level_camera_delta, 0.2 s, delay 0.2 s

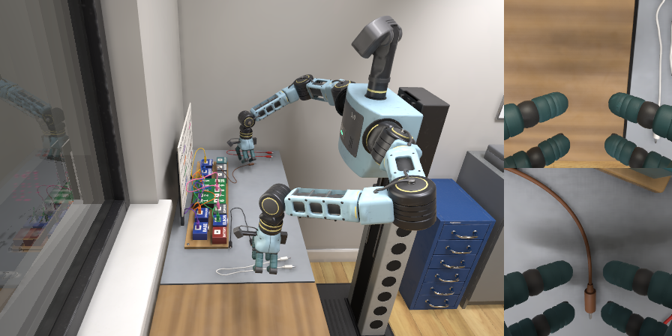R -2 832 1565, 0 100 0, -39 0 92, 20, tips 19 -18 109, 19 18 109, -19 18 109, -19 -18 109. L 52 719 748, -12 99 -1, -6 0 100, 27, tips 19 22 109, 19 -21 109, -19 -22 109, -19 21 109. Base. Camera 854, 2 48 88, 100 -4 0

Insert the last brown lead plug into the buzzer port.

R498532500501500500501t500500500i500501500m500500500r500500500 L499500500500500500501t500501500i500500500m500499500r500500500 B500500500
